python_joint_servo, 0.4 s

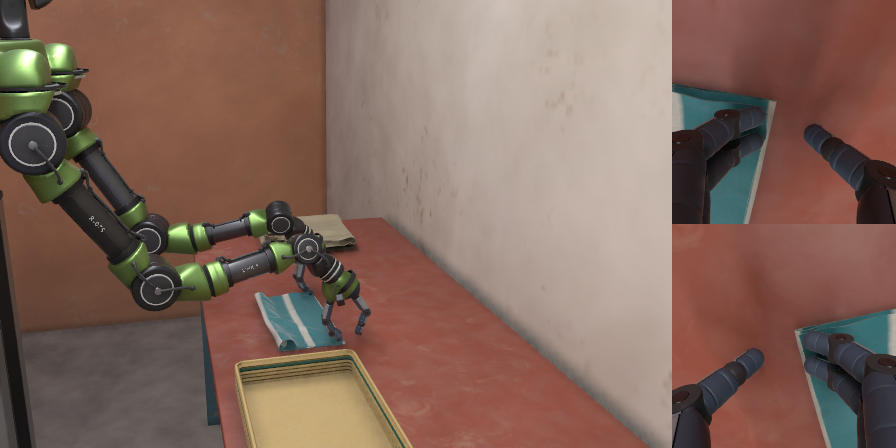R joints -10 27 75 -17 -55 -156, 723 -140 830, 15 -1 -99, -97 17 -15, 32, tips 0 -25 145, 12 24 147, -12 24 147. L joints -7 24 79 -15 -56 -159, 711 169 829, 15 1 -99, 97 18 15, 32, tips 0 25 146, 12 -24 147, -12 -24 147. Torso joints 588. Base. Camera 335 -1620 1539, 23 93 -28, 97 -24 0
right.servo_j([-0.176, 0.466, 1.300, -0.304, -0.963, -2.723])
right.gripper.move(0.032)
right.move_thumb(0.000, -0.025, 0.145)
right.move_index(0.012, 0.024, 0.147)
right.move_middle(-0.012, 0.024, 0.147)
left.servo_j([-0.128, 0.422, 1.370, -0.267, -0.979, -2.770])
left.gripper.move(0.032)
left.move_thumb(0.000, 0.025, 0.146)
left.move_index(0.012, -0.024, 0.147)
left.move_middle(-0.012, -0.024, 0.147)
torso.move(0.588)
base.move(0.000, 0.000, 0.000)

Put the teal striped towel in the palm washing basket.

right.servo_j([-0.176, 0.475, 1.366, -0.290, -1.035, -2.749])
right.gripper.move(0.031)
right.move_middle(-0.012, 0.023, 0.147)
left.servo_j([-0.130, 0.429, 1.439, -0.256, -1.053, -2.791])
